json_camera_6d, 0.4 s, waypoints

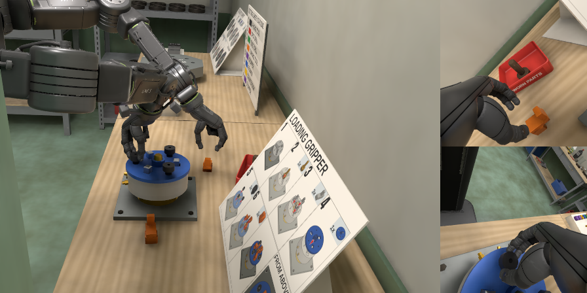R -197 19 1019, 5 95 30, -65 -20 73, 23, tips 13 21 104, 20 58 105, 5 57 105, -8 34 55, -18 33 50. L -30 -2 1193, -7 90 43, -100 -7 -2, 32, tips 13 -17 104, 20 -61 105, 6 -62 105, -8 -34 56, -18 -33 50. Base. Camera 1447, 7 -90 -43
{"right": {"position": [-0.197, 0.019, 1.019], "rotation": [-0.757, 0.232, -0.611, -0.651, -0.198, 0.733], "gripper": 0.023, "thumb": [0.013, 0.021, 0.104], "index": [0.020, 0.058, 0.105], "middle": [0.005, 0.057, 0.105], "ring": [-0.008, 0.034, 0.055], "little": [-0.018, 0.033, 0.050]}, "left": {"position": [-0.030, -0.002, 1.193], "rotation": [-0.015, 0.431, -0.902, -0.998, -0.068, -0.016], "gripper": 0.032, "thumb": [0.013, -0.017, 0.104], "index": [0.020, -0.061, 0.105], "middle": [0.006, -0.062, 0.105], "ring": [-0.008, -0.034, 0.056], "little": [-0.018, -0.033, 0.050]}, "base": [0.000, 0.000, 0.000]}

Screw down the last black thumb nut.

{"right": {"position": [-0.197, 0.019, 1.018], "rotation": [-0.954, -0.182, 0.237, 0.275, -0.227, 0.934], "gripper": 0.007, "thumb": [0.014, 0.034, 0.101], "index": [0.019, 0.050, 0.103], "middle": [0.005, 0.050, 0.102], "ring": [-0.008, 0.034, 0.052], "little": [-0.018, 0.033, 0.046]}, "left": {"position": [-0.030, -0.001, 1.192], "rotation": [-0.016, 0.432, -0.902, -0.997, -0.069, -0.016], "gripper": 0.032, "thumb": [0.013, -0.017, 0.104], "index": [0.020, -0.061, 0.105], "middle": [0.006, -0.062, 0.105], "ring": [-0.008, -0.033, 0.055], "little": [-0.017, -0.033, 0.050]}, "base": [0.000, 0.000, 0.000]}
